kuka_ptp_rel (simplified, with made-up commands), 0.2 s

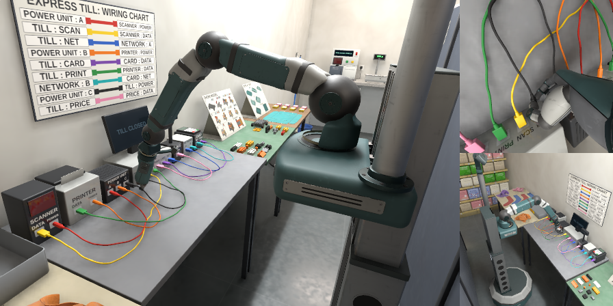R joints 3 68 79 11 -117, 701 -73 834, 53 -57 -63, -7 72 -70, 2, tips 20 34 108, 19 56 109, 6 46 61. Torso joints 752. Base. Camera 22 709 1343, 36 -86 -36, -91 -40 5

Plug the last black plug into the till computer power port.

PTP_REL {A1 -0.18, A2 0.43, A3 -1.37, A4 0.95, A5 0.16}
GRIP(0.0)
